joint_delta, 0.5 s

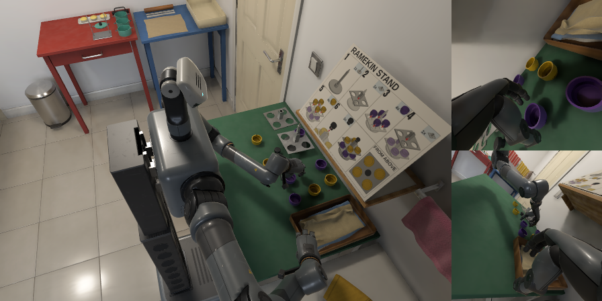R joints -25 107 -29 122 11 24 34, 377 -293 96, 21 18 -96, 39 89 25, 58, tips 17 10 124, 27 84 125, 6 84 124, -16 84 121. L joints 19 17 -56 101 -17 -91 58, 506 44 47, 3 27 -96, -100 -5 -5, 65, tips 16 -6 123, 27 -87 125, 6 -88 125, -16 -88 121. Torso joints 720. Base. Camera 5 -607 1148, 18 62 -77, 95 -30 -1

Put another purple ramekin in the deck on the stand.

R500500499500499500500501t500500500i500500500m500500500r500500500 L497502492480497520515499t500499500i500501500m500501500r500501500 B500500500
